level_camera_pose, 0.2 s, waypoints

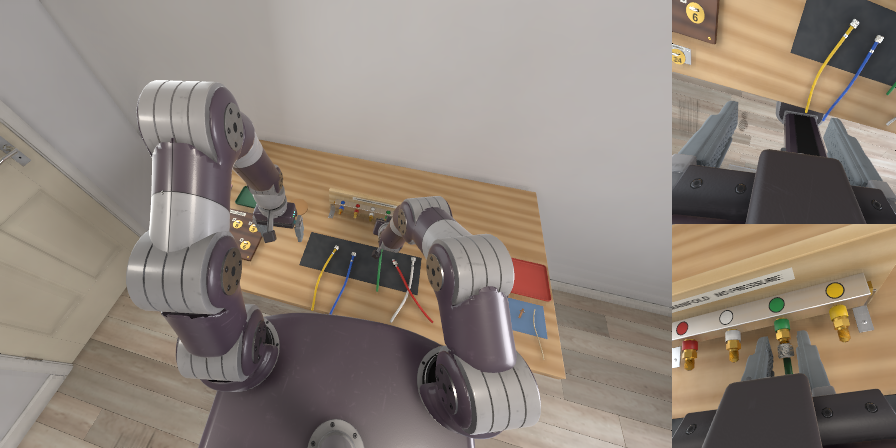R 188 859 555, 11 70 71, 96 11 -26, 28. L -151 661 394, 0 100 0, 99 0 -15, 94. Camera 942, 0 84 54, 100 0 0
R547715389511570571596511474028 L462665348500600500599500485094

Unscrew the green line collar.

R548715389497566575591533475028
